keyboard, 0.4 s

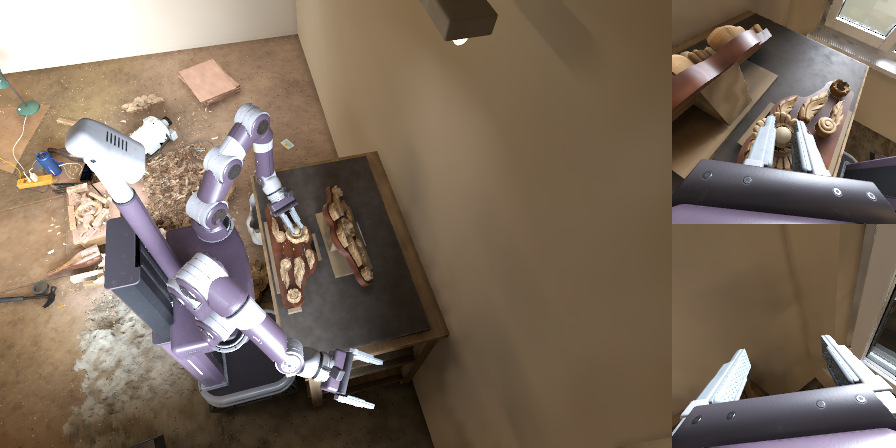R 104 1106 244, 89 41 -18, -24 11 -96, 94. L -132 1361 858, 49 61 -62, -79 1 -62, 25. Base. Camera 2302, 1 84 54, 100 -1 0

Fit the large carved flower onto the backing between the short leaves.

L> a11 f18 s29 e3 x25
